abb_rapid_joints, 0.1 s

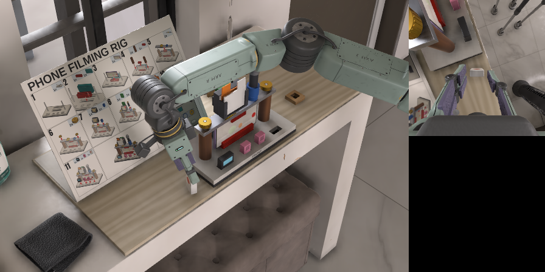R joints -25 105 -100 62 -68 105 14, 573 465 84, -9 -28 -96, -95 32 0, 44. Torso joints 612. Base. Camera -152 1043 1039, 56 -48 -68, -65 -76 0
MoveAbsJ [-24.6,104.9,-100.1,61.6,-68.1,105.0,13.8], vmax, fine, tool0;
g_MoveTo 44.3;
Set_torso [612.2];
Set_base [0.0,0.0,0.0];

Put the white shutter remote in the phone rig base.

MoveAbsJ [-24.5,103.5,-100.8,62.4,-69.0,103.5,13.7], vmax, fine, tool0;
Set_base [0.2,0.2,0.0];
